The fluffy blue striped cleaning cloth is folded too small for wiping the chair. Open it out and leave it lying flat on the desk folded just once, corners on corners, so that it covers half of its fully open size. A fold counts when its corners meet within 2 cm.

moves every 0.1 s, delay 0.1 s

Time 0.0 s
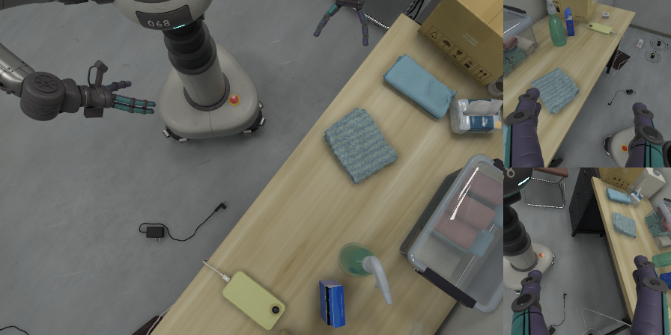C581 R439680314570566525563457435083t500450596i508549597m492549597e369644341 L541684347486561422402505521083t500550596i508451597m492451597e503630360

hold
R500497500 L500497500
R500490500e500491500 L500490500e500491500
R500482500e500482500 L500482500e500482500
R500477500e500477500 L500477500e499477500
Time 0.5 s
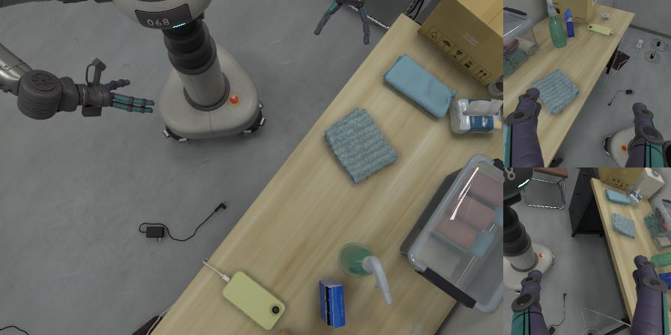C581 R439675314571566525563457435083t500450596i508549597m492549597e369640342 L541680347486561422402505521083t500550596i508451597m492451597e503626360

R500476500e500477501 L500476501e499478501
R500478501e500479501 L500477501e499479500
R500484501e499481499 L500484500e502481499
R500492500e499489499 L500493500e503488499
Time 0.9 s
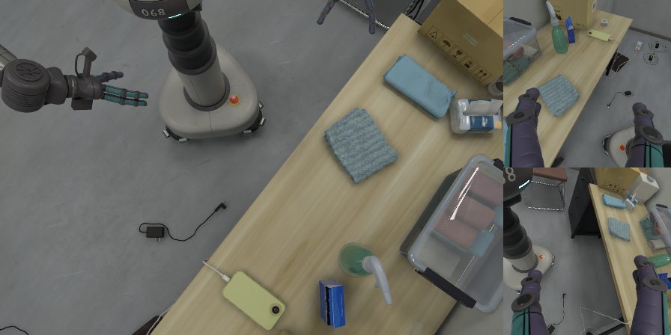C581 R440666314571566525563457435083t500450596i508549597m492549597e369631342 L541671347486561422402505521083t500550596i508451597m492451597e503617360

hold
hold
hold
hold
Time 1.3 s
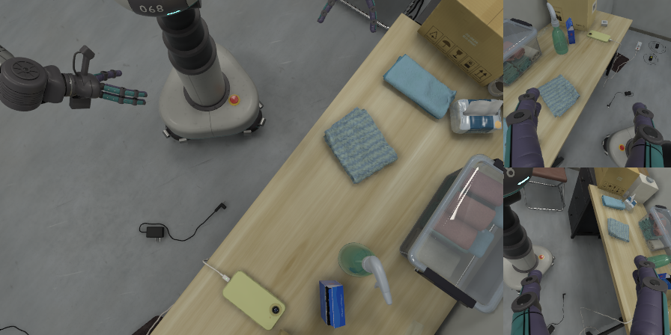C581 R439666314571566525563457435083t500450596i508549597m492549597e369630341 L541670347486561422402505521083t500550596i508451597m492451597e504616360

L501507497501502496500t500498500i500502500m500502500
L503516494502503490500t500495500i500505500m500505500
L505527491504505484500t500492500i500508500m500508500
L506536488506506480500t500490500i500510500m500510500
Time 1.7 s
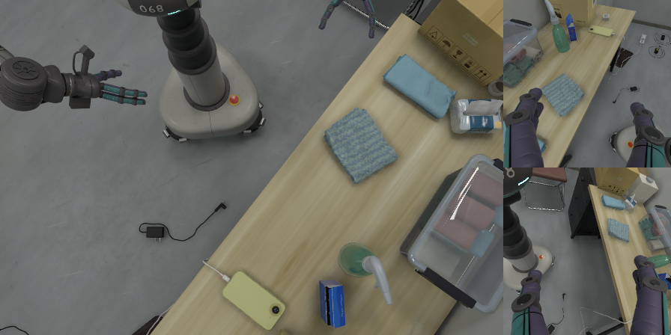C581 R440666314571566525563457435083t500450596i508549597m492549597e369630341 L542679344493566426406521528075t500544596i508457597m492457597e504618357

L507544486507507477500t500489500i500511500m500511500
L507547486507508476500t500491500i500511500m500511500
L507549486507508475500t500493500i500511500m500511500
L507550486507508475500t500495500i500511500m500511500e505537471
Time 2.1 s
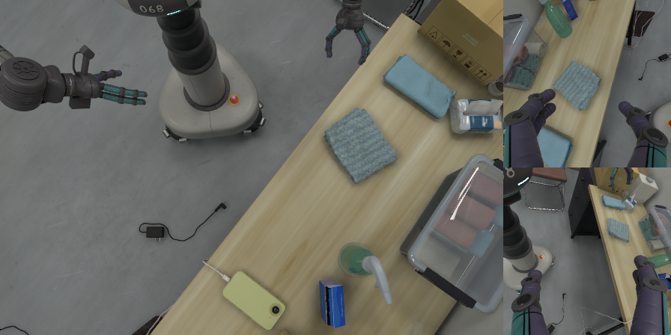C581 R440666314570566525563457435083t500450596i508549597m492549597e369630341 L545697339508573432420545539055t500534596i508468597m492468597e507628346

L506548488507508478500t500495500i500511500m500511500e503541472
L506545489506507480500t500494500i500511500m500511500e501542476
L506544489505506481500t500493500i500505500m500505500e498544479
L505543489504506482500t500492500i500505500m500505500e495545482
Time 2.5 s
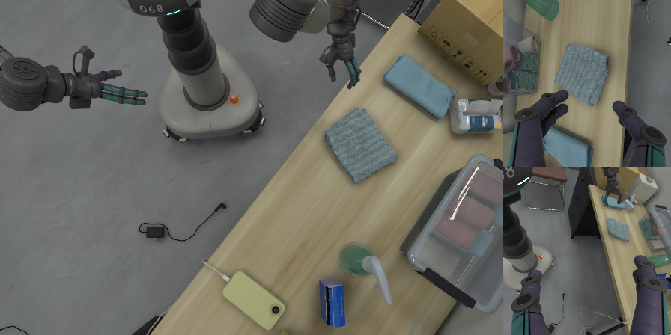C581 R440666314570566525563457435083t500450596i508549597m492549597e369630341 L548718334523574437442562552037t500528596i508479597m492479597e508646336

L505541490504505483500t500492500
L504537492504504485500t500495500
L503528495503503489500t500499499
L502519496502503492500t500497500
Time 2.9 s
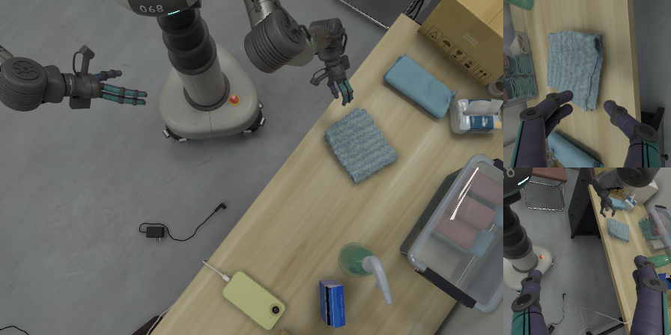C581 R440666314570566525563457435083t500450596i508549597m492549597e369630341 L550733330535571439460570559028t500521596i508482597m492482597e505663331

L501510498
hold
Lt500499500
hold
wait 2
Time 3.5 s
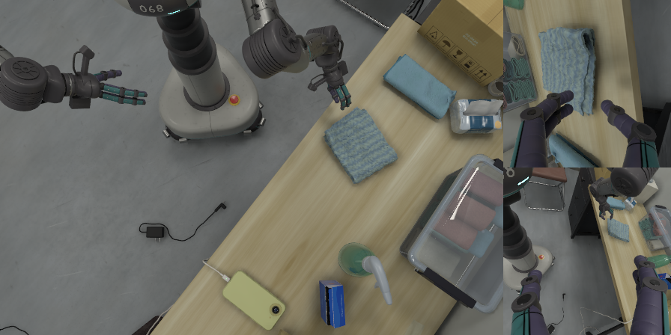C581 R440666314571566525563457435083t500450596i508549597m492549597e369630341 L550736330537571439463571560025t500519596i508482597m492482597e505666331

L501505495501500501500
L501511489503500501500
L501515487504500502500
L501515487504500502500
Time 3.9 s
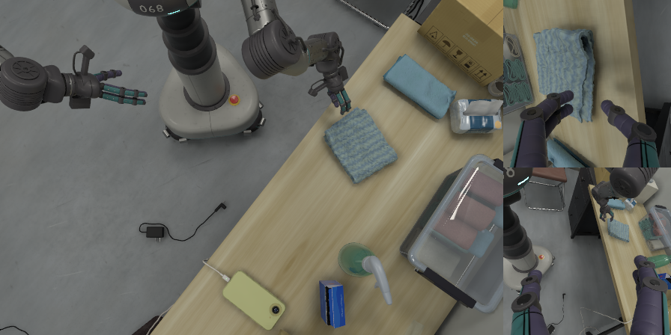C581 R440666314571566525563457435083t500450596i508549597m492549597e369630341 L551740326535573442462568563026t500519596i508482597m492482597e504667331

L501514488503500502500
L501512490503500502500
L500507494
hold
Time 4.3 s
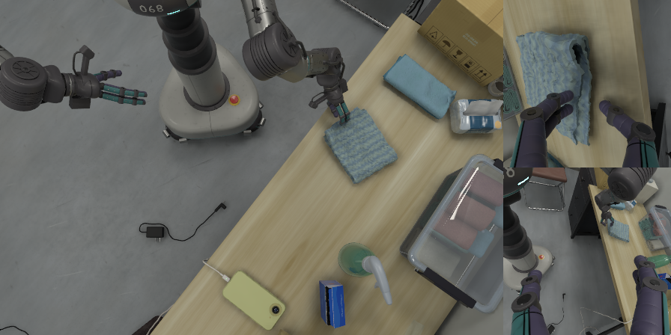C581 R439666314571566525563457435083t500450596i508549597m492549597e369630341 L551745322533577445460564566022t500516595i508482597m492482597e505669331

Lt500504501
Lt500505502
L501500499t500506502
L502499494t500507502
L504498489
L506498488t500507501
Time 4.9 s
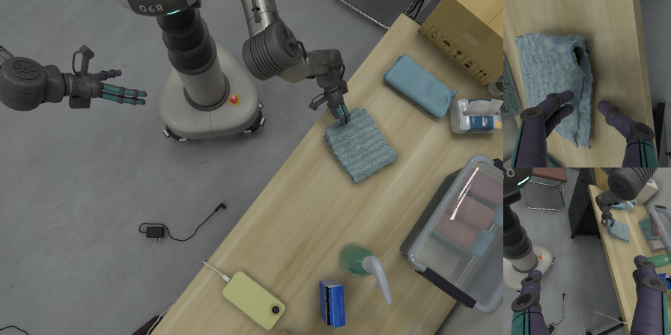C581 R439666314571566525563457435083t500450596i508549597m492549597e369630341 L552745320533577445460564566023t500517596i508482597m492482597e505668331

L506498490499500500500t500507501
L503496494495500497500e495505499
L501493498490500494500
L500491500488500492500
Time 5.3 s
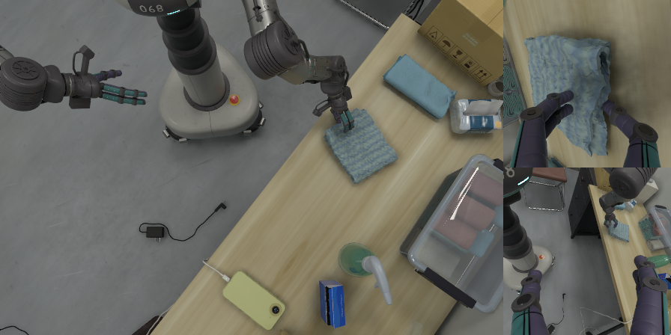C581 R440666314570566525563457435083t500450596i508549597m492549597e369630341 L553743317535573442462568563029t500522597i508482597m492482597e504669331

L501490500488500492500t500498500
L502492498490500494500t500496500
L504495497493500496500t500495499
L508498497496500498500
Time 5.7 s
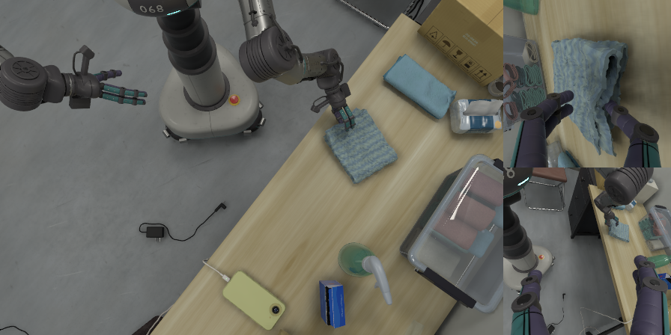C581 R440666314571566525563457435083t500450596i508549597m492549597e369630341 L554739316542559431469581551028t500522597i508482597m492482597e503672331

L511500498499500500500
L512501500502500502500
L512501501505500503500
L512501500508500505500
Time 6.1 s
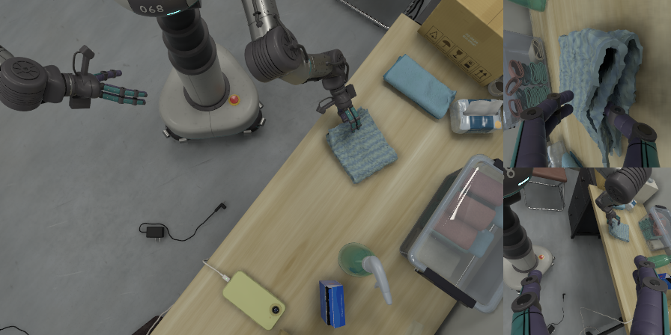C581 R440666314570566525563457435083t500450596i508549597m492549597e369630341 L559740316541560431469580551025t500519596i508482597m492482597e507672332

L512501498511500507500
L510500496512500507500
L508499495511500507500
L505499497507500504500
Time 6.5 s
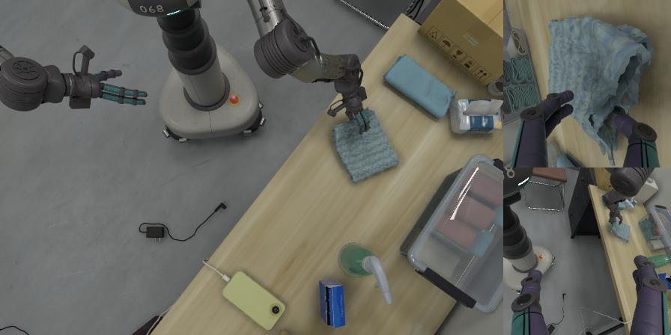C581 R440666314571566525563457435083t500450596i508549597m492549597e369630341 L563740314535573442462568562025t500519596i508482597m492482597e512667333

L501499499503500501500
hold
hold
hold
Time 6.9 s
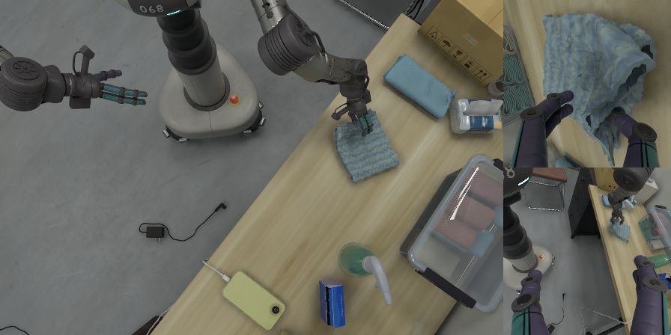C581 R440666314571566525563457435083t500450596i508549597m492549597e369630341 L564740314534576445460564565025t500519596i508482597m492482597e512666333

hold
L500501501t500498500i500503500m500503500
L499502503i500502499m500502499
L498503503t500492498i500507498m500507498
L498503503t500498500i500503500m500503500
L499502503t500496500i500504500m500504500
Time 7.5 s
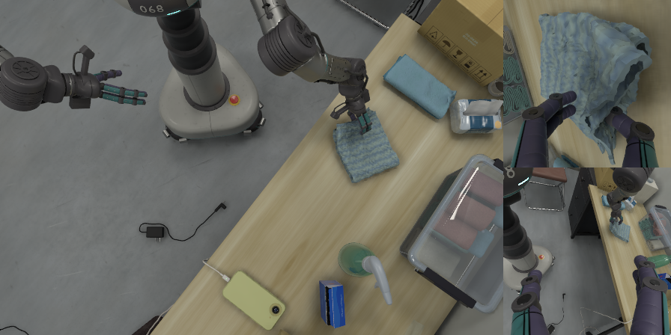C581 R440666314571566525563457435083t500450596i508549597m492549597e369630341 L563741315534576445460564565016t500514595i508487596m492487596e512667333

L499502503t500497501i500503501m500503501
Li500504500m500504500
Lt500496500i500504500m500504500
Lt500497499i500503499m500503499
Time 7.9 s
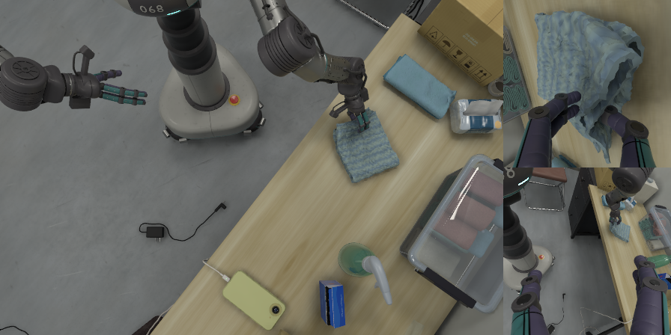C581 R440666314571566525563457435083t500450596i508549597m492549597e369630341 L563742316534576445460564565009t500511596i508490597m492490597e512668333

Lt500491497i500507498m500507498
Lt500486493i500511495m500511495
Lt500486492i500511495m500511495
L499498500t500487493i500510495m500510495
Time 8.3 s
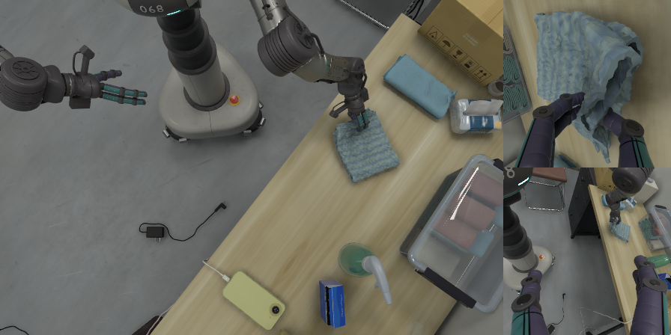C581 R440666314571566525563457435083t500450596i508549597m492549597e369630341 L563742316534576445460564565000t500506594i508494595m492494595e512668333

L500492500498500499500i500510496m500510496
L500483500496500497500t500488494
L501473499493500496500e493487498
L501467499491500495500
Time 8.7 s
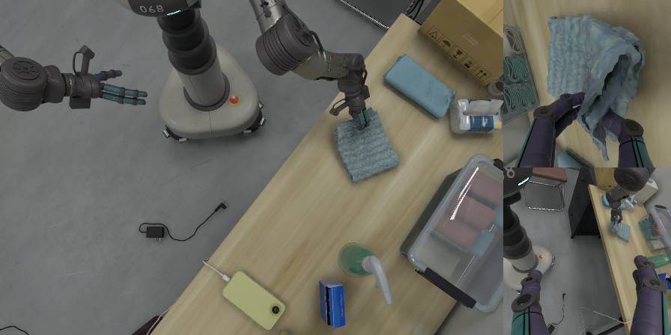C581 R440666314570566525563457435083t500450596i508549597m492549597e369630341 L563735315536572441462569561000t500506594i508494596m492494596e510664333

L501466499491500495500
L500471499493500495500
L500482499496500497500
Lt500488493
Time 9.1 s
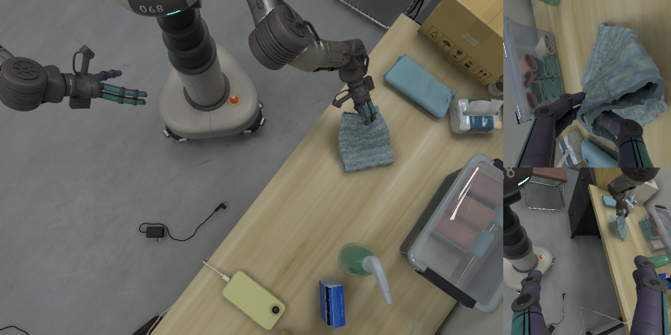C581 R439666314571566525563457435083t500450596i508549597m492549597e369630341 L563723315541563434467577554000t500506594i508494596m492494596e507657333

hold
hold
hold
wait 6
Le510490505
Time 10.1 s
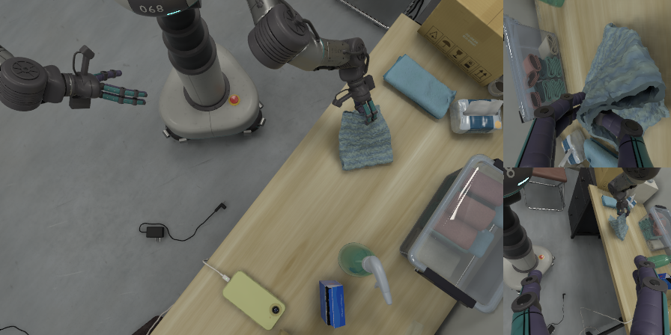C581 R440666314571566525563457435083t500450596i508549597m492549597e369630341 L563723315540563434467578554000t500505594i508494596m492494596e508657333

Le520480511
Le526477516
Le527479519
Le527482521
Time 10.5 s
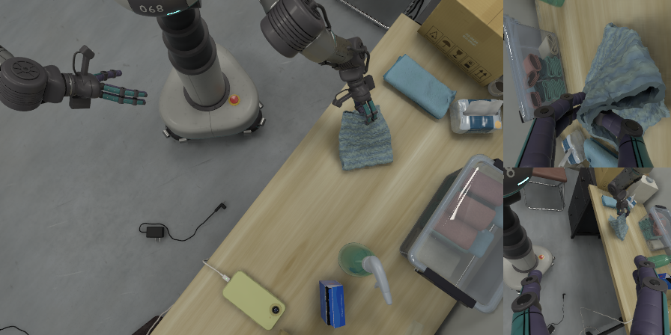C581 R440666314571566525563457435083t500450596i508549597m492549597e369630341 L563723315541563434467578554000t500505594i508494596m492494596e517648339

L500494498498499502500e521482520
L499486494496496506500
L497475489494492512500
L496464484492487517500
